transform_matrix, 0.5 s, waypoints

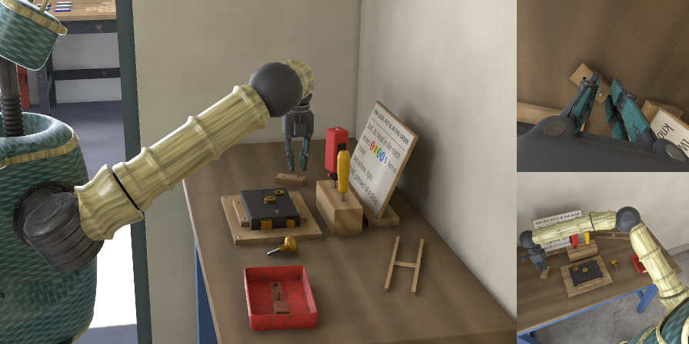R 831 63 59, 0 0 -100, 91 -42 0, 21. Base. Camera -382 -1690 852, 49 79 -36, 85 -53 0
matrix: 0.417 0.909 0.002 0.831 0.909 -0.417 -0.001 0.063 0.000 0.002 -1.000 0.059; gripper: 0.021
base: 0.000 0.000 0.000

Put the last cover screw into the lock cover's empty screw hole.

matrix: -0.148 0.989 0.001 0.824 0.989 0.148 0.003 0.066 0.003 0.001 -1.000 0.050
